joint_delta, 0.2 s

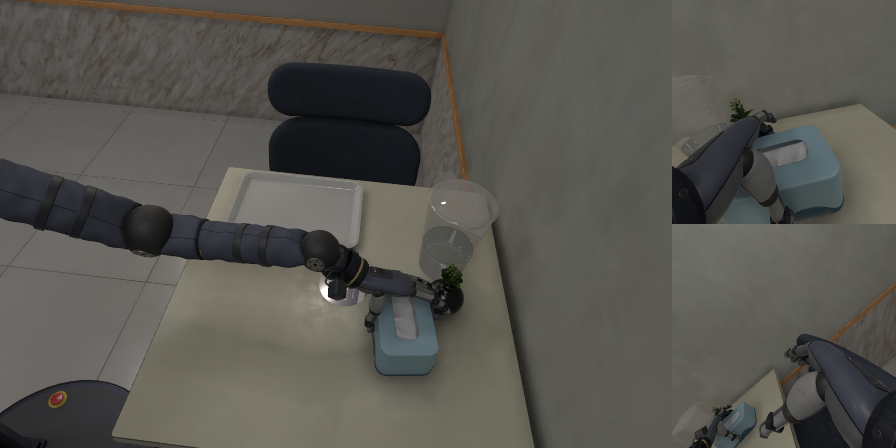R joints 15 17 -7 139 14 -71 92, 529 -149 277, 61 75 -25, 77 -63 0, 96, tips 15 -12 123, 21 106 124, 4 106 125, -13 107 122, -28 104 102. L joints 51 14 -18 47 29 -36 22, 813 233 58, 38 -34 -86, -92 -27 -30, 96, tips -4 16 116, 21 -126 110, 4 -103 123, -13 -106 119, -30 -122 87. Torso joints 611. Camera 695 -185 764, -4 68 -73, 99 11 4

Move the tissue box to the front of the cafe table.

R502500500501501497501500 L502500503506496487508500t498484503i500500500m500518500r499510502l500499501 T499
